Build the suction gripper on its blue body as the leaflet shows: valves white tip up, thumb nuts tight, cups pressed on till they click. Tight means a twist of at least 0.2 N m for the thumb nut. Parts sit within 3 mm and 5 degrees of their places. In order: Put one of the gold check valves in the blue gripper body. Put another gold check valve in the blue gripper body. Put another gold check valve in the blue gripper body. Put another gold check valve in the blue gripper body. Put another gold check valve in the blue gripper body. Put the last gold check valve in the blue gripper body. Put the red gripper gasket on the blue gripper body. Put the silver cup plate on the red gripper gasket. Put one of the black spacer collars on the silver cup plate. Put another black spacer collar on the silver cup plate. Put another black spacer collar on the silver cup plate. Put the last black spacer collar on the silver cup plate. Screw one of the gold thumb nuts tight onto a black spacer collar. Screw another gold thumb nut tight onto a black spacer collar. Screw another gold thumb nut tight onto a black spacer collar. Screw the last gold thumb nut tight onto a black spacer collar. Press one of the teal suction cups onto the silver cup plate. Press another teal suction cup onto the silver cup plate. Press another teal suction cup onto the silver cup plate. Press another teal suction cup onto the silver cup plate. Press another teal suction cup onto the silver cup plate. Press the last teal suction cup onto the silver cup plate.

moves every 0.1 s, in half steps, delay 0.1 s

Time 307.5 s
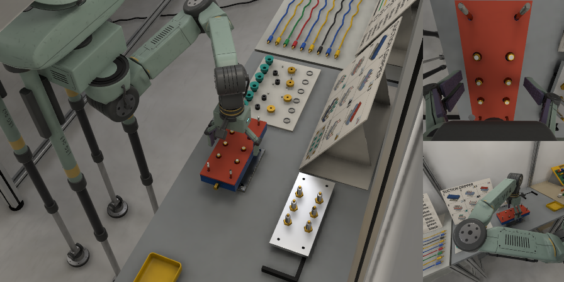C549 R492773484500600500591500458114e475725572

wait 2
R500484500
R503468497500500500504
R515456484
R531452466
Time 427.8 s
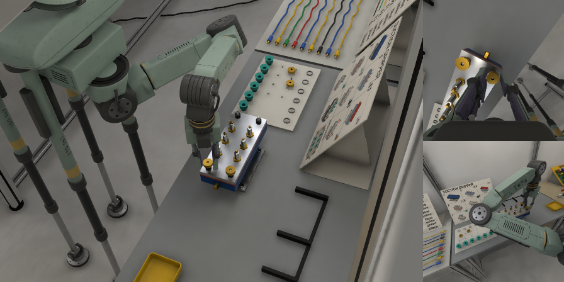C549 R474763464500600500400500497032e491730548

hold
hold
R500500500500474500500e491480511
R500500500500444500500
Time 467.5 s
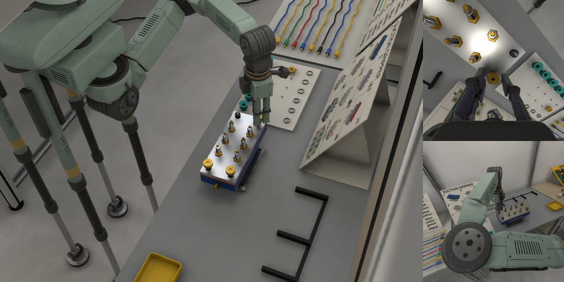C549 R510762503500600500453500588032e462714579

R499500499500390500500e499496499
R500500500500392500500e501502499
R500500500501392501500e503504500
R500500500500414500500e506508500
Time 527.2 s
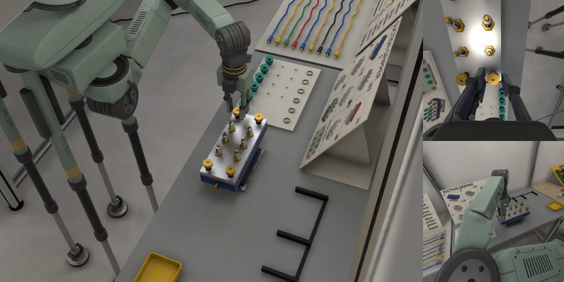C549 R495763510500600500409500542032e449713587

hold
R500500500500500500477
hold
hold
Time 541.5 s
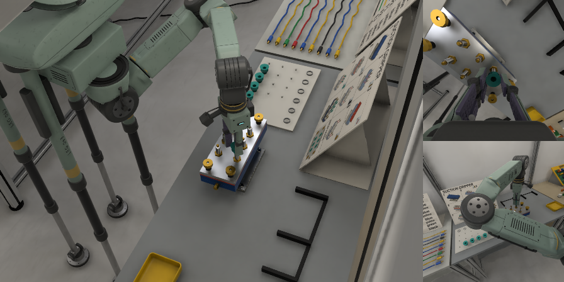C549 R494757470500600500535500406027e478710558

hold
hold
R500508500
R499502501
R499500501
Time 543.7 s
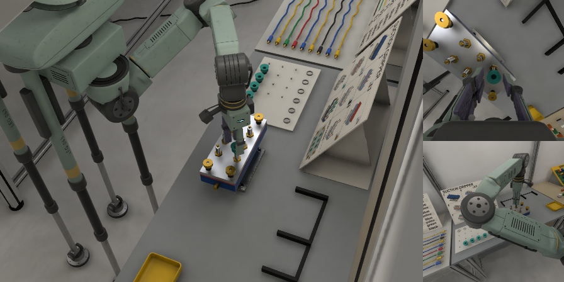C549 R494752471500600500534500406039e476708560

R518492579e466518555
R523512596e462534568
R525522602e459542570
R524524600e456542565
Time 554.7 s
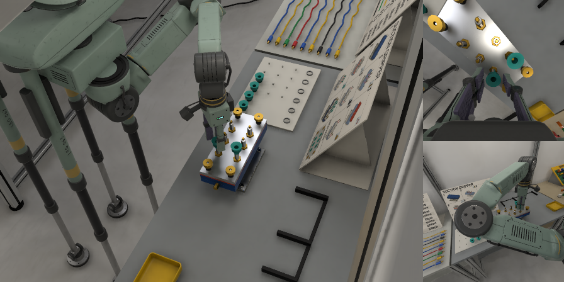C549 R482756476500600500535500406039e473710565

R510466526
R520472552e473508536
R528492578e464526555
R533510592e459540562
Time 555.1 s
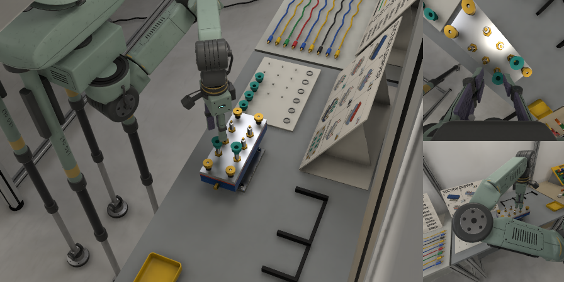C549 R484749484500600499535499406039e468712572

R534522596e453544564
R534524596e435520559
R535524598e433516554
R535522598e431510547
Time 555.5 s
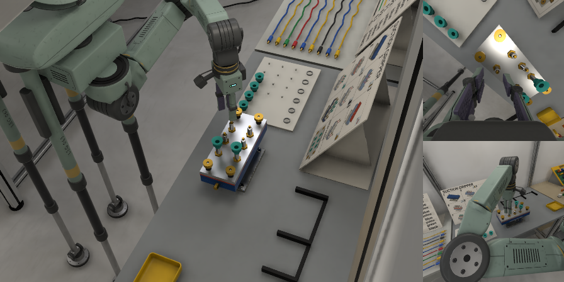C549 R492754505500600499535499406039e455719586

R535526598e433508540
R535528598e441512533
R534532596e441500524
R535534595e448502520
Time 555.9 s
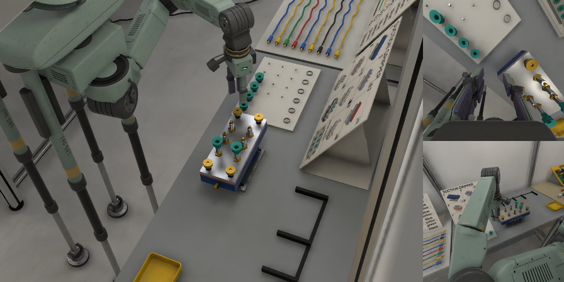C549 R500760526499600499535499406039e441721594

R534534594
R534538594
R533538592e468504510
R533536589e470492506
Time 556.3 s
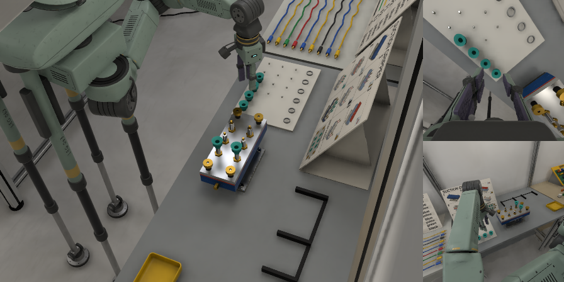C549 R507768546499600499535499406039e434725597

R529530582
R528530572
R522526556
R518524543
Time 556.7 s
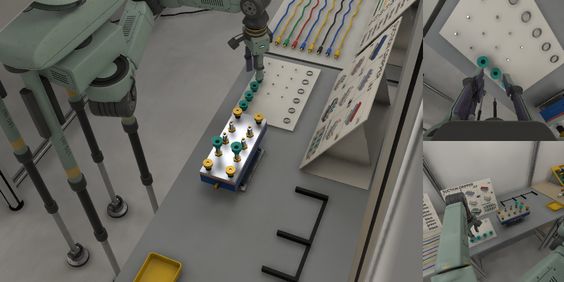C549 R513774563499600499535499406039e431728599

R510522526
R504518510
R501510501
R500504500
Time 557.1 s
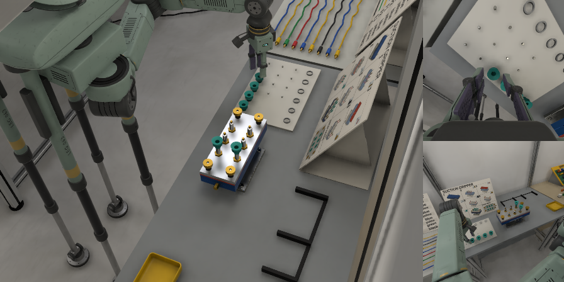C549 R515779568500600499535499406039e431730599

R500502500
hold
hold
R499508499
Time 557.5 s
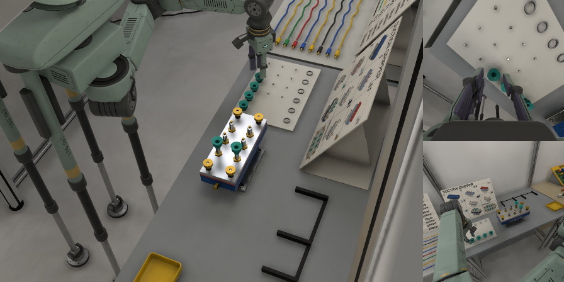C549 R515779568500600500535500406039e431730599

R499518499
R499522499
R500522497
R499518499
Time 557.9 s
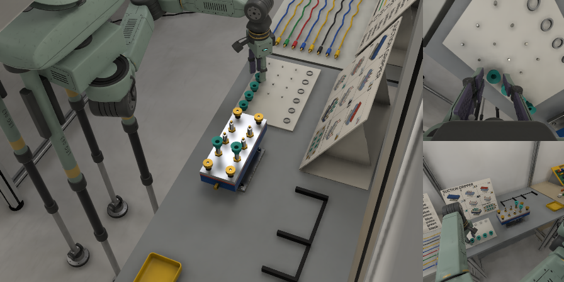C549 R515783568500600500535500406039e431732600

R500514500
hold
hold
R500500500500500500480
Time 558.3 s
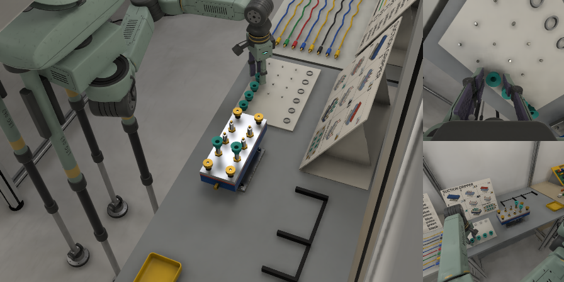C549 R515785568500600500535500406039e431733600

hold
hold
hold
hold
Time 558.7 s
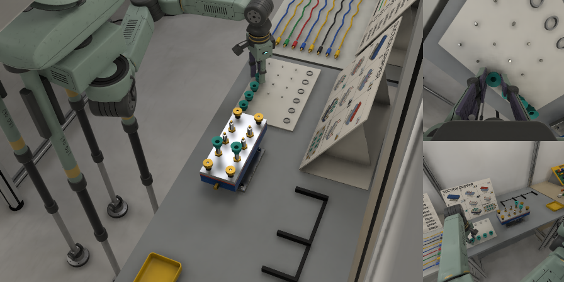C549 R515785568500600500535500406027e431733600

hold
hold
hold
R500482500
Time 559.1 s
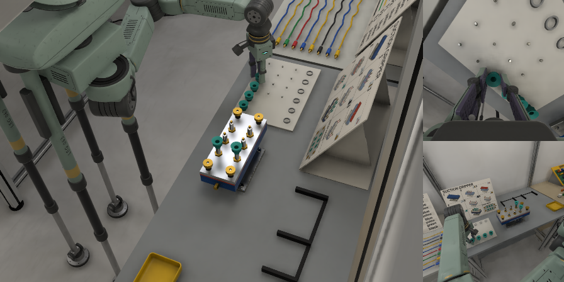C549 R515785568500600500535500406027e431733600

R500464497
R497446481
R493438460
R486444431
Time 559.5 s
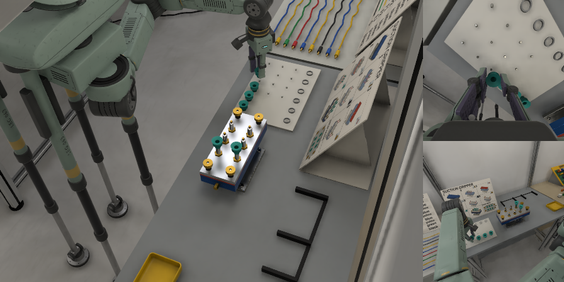C549 R514775563500600500535500406027e432728599

R483452410
R482458400
R482458397e534458475
R481458396
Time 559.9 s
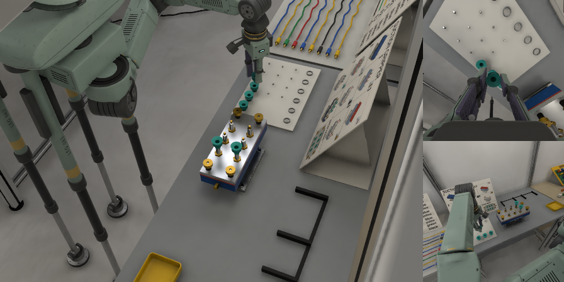C549 R510765543500600500535500406027e437720594

R481458396
R482460397
R483464399e561488466
R481466393e571498462
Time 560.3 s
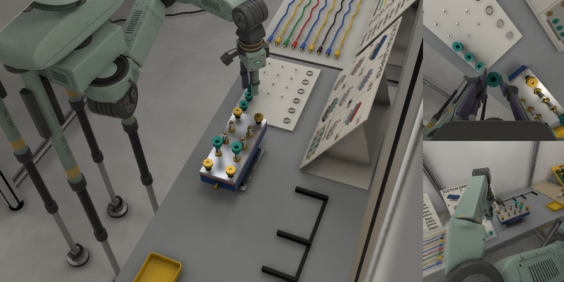C549 R506756521500600500535500406027e448713587

R481472393e577506457
R481476396e570494449
R482476394e573494441
R483478402e569498439
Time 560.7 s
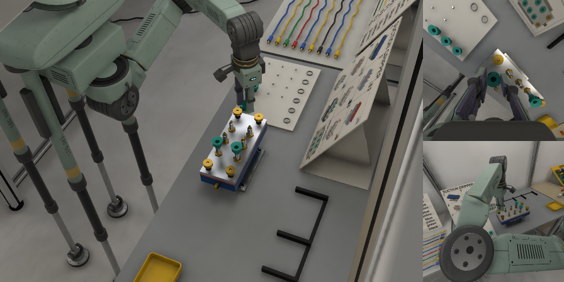C549 R502750498500600500535500406027e463712576

R484484412
R489500434
R491514451
R495520474
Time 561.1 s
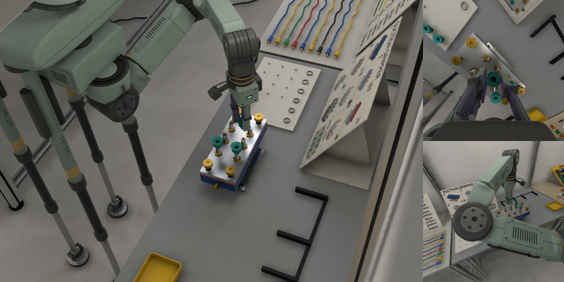C549 R499750482500600500535500406027e472710566

R499518490
R499512499
R500506500
R500502500
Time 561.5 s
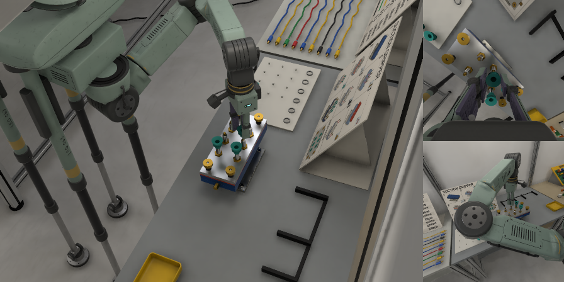C549 R498752481500600500535500406026e473711566

hold
hold
R500500500
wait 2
R500504500
R500510500
R500512500
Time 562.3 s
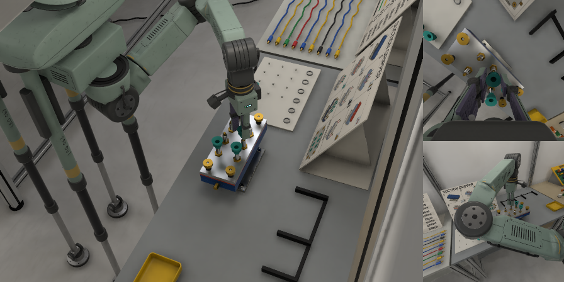C549 R498753481500600500535500406026e473711566

R500510500
R501508501
R501506501
R500504500
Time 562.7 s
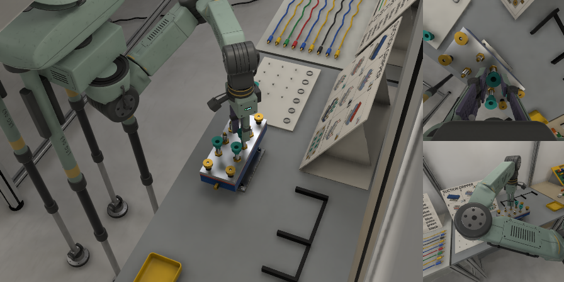C549 R499755481500600500535500406026e473712566

hold
hold
hold
R500506500
R500512500
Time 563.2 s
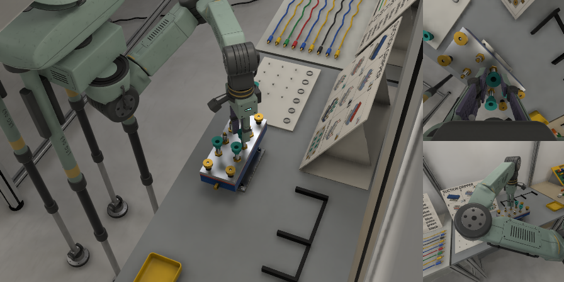C549 R498756481500600500535500406026e474713566

R500512500
R500514500
hold
hold
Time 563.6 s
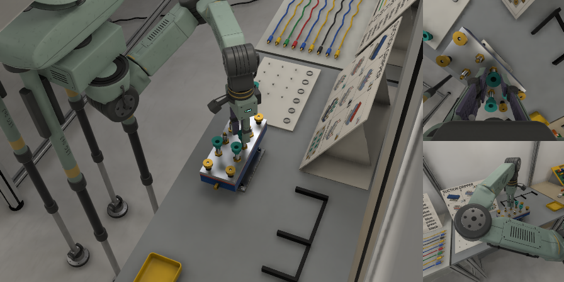C549 R498757481500600500535500406026e474713566

R500508500
R500504500
R500500500
R500498500
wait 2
R500498500500500500515
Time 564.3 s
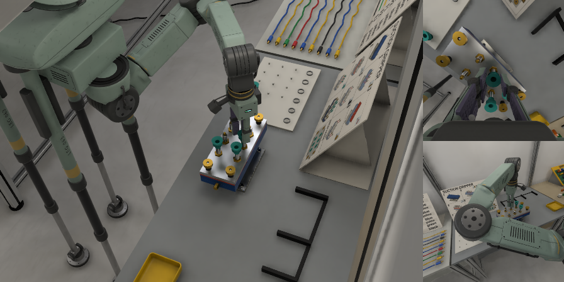C549 R498757481500600500535500406026e474713566

R500498500500500500512
hold
hold
hold
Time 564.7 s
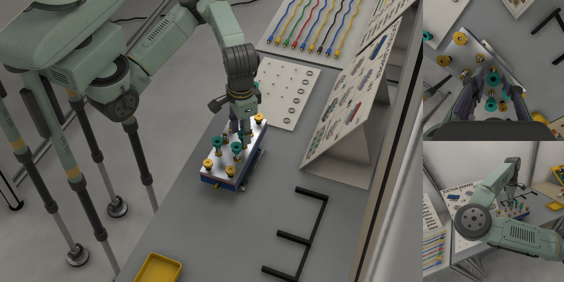C549 R498756481500600500535500406039e474713566

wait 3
R499484501
R500468506
R506464530
R510472558
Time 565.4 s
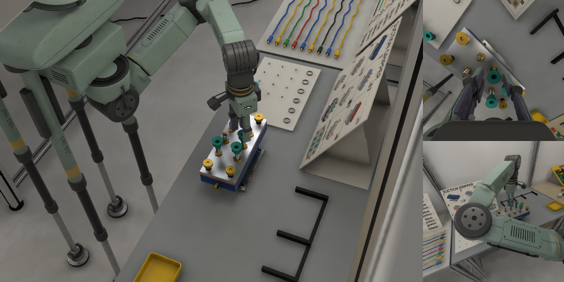C549 R498752482500600500535500406039e472712567

R513496586e458518555
R514518598
R515528603
R515532603e437526558
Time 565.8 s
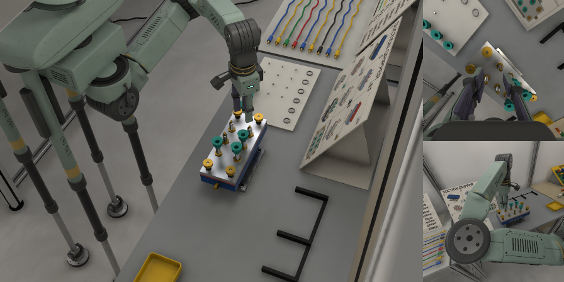C549 R501752501500600499535499406039e462719581

R515534603e427508551
R515536603e430510545
R515540600e430506539
R515544600e436512534
